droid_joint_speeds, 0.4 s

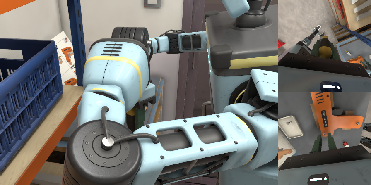R joints 68 52 -62 98 -108 95 133, 461 -318 948, -1 0 -100, -100 3 1, 20. L joints 108 40 -75 131 -70 101 139, 288 146 1154, -3 1 -100, 72 -70 -3, 29. Torso joints 508. Base. Camera 185 719 1571, 14 -86 -49, -99 -16 0

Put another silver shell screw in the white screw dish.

[-0.06, -0.01, -0.02, -0.03, -0.05, -0.10, -0.03, 0.82, 0.00, 0.00, 0.00, 0.00, 0.00, 0.00, 0.00, 1.00, 0.000, 0.000, 0.000, 0.000]
